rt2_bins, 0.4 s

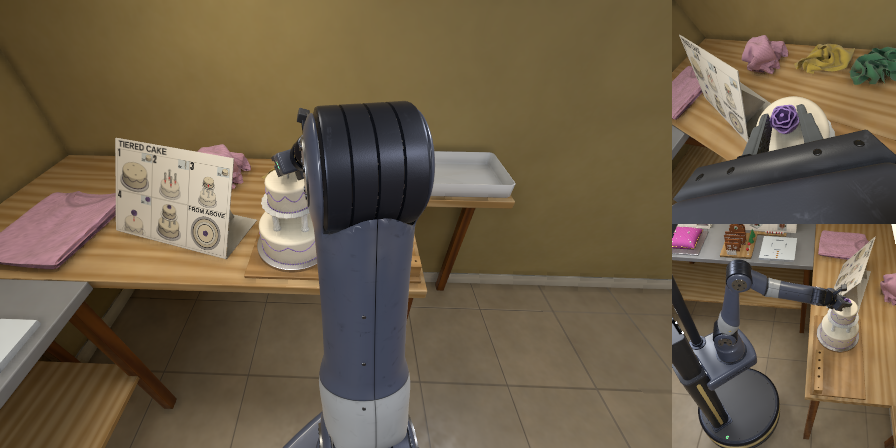R 600 -240 293, 81 -10 -58, -12 -99 0, 38. Base. Camera 5 99 693, 57 -48 -66, -64 -77 0

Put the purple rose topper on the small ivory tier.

0 128 129 113 128 128 128 189 128 128 128
